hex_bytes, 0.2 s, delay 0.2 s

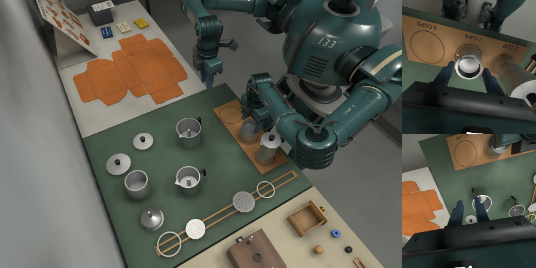R 20 649 677, 0 100 0, 49 0 -87, 26. L 189 803 615, 1 100 0, 48 0 -88, 66. Base. Camera 1674, 0 82 58, 100 0 0

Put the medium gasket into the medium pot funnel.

800800800800800800C2E77789164080E8077E34D9800800800
